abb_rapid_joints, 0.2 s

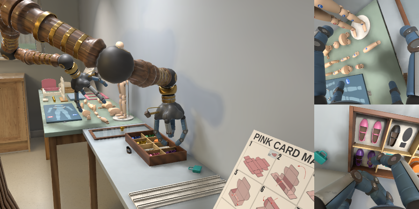R joints 37 64 -98 87 60 -81 -5, 715 -158 74, 6 -4 -100, 52 85 0, 0, tips 0 35 115, 28 0 179, 0 -7 140, -27 0 179. L joints 107 69 -129 144 8 -81 165, 447 467 180, 52 35 -78, 45 -89 -10, 195, tips 0 110 179, 110 0 179, 0 -110 179, -110 0 179. Torso joints 460. Base. Camera 278 -1301 500, 30 93 -21, 95 -31 0
T_ROB_R: MoveAbsJ [37.3,64.4,-98.3,86.8,60.3,-80.9,-4.6], vmax, fine, tool0;
T_ROB_R: g_MoveTo 0.0;
T_ROB_R: Set_thumb [0.0,35.1,114.7];
T_ROB_R: Set_index [27.6,0.1,179.3];
T_ROB_R: Set_middle [0.3,-7.3,139.6];
T_ROB_R: Set_ring [-26.9,-0.3,178.6];
T_ROB_L: MoveAbsJ [107.2,69.1,-129.3,144.2,7.7,-81.2,165.1], vmax, fine, tool0;
T_ROB_L: g_MoveTo 195.4;
T_ROB_L: Set_thumb [0.0,109.7,178.8];
T_ROB_L: Set_index [109.8,0.0,178.8];
T_ROB_L: Set_middle [0.0,-109.8,178.8];
T_ROB_L: Set_ring [-109.8,0.0,178.8];
Set_torso [460.0];
Set_base [0.0,0.0,0.0];

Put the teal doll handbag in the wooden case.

T_ROB_R: MoveAbsJ [39.8,67.4,-101.7,87.3,62.2,-77.8,-24.7], vmax, fine, tool0;
T_ROB_R: Set_thumb [0.0,34.3,120.9];
T_ROB_R: Set_index [27.6,0.2,179.2];
T_ROB_R: Set_middle [-0.1,-15.8,127.8];
T_ROB_R: Set_ring [-26.8,-0.3,178.7];
Set_base [0.0,-0.1,0.0];
